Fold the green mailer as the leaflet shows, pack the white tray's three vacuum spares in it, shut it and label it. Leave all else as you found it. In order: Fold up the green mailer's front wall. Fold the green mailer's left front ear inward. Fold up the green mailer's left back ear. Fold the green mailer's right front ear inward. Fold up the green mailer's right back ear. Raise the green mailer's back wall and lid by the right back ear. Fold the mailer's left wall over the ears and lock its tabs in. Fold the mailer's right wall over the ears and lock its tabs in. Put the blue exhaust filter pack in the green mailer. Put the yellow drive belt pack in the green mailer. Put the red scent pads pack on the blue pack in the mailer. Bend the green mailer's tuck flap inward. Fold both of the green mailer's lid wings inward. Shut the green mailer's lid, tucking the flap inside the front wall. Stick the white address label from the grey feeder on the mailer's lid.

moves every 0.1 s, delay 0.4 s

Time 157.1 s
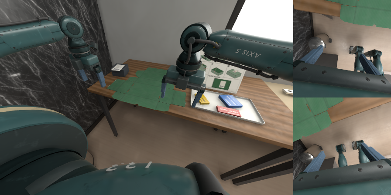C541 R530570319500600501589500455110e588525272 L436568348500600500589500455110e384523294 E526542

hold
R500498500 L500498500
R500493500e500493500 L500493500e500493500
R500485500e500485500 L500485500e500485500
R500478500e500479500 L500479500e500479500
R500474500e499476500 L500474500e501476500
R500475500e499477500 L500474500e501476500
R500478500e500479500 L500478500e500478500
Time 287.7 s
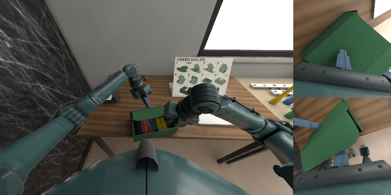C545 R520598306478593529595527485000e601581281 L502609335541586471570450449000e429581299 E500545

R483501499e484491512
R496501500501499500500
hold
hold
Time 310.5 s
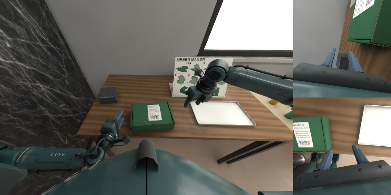C545 R558601331497599514597500526060e618550276 L465610323519521596497598480040e382582265 E500545

done
